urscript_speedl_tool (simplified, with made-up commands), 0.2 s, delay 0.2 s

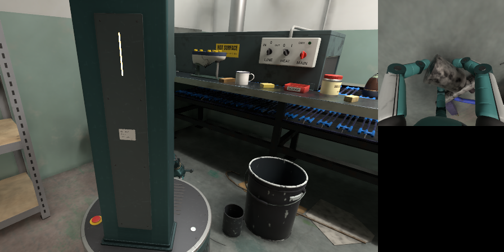R -51 872 1181, 1 100 0, -53 0 -85, 55, tips 0 -34 151, 31 18 151, -32 19 152. Base. Camera 910, 1 35 94, 100 -3 0

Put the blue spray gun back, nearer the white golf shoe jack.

speedl(in_tool([0.001, -0.001, 0.003, 0.00, 0.00, 0.00]), a=5)
rq_move(160)
set_thumb([0.000, -0.062, 0.018])
set_index([0.092, 0.041, 0.036])
set_middle([-0.098, 0.043, 0.034])
set_base([0.000, 0.000, 0.00])
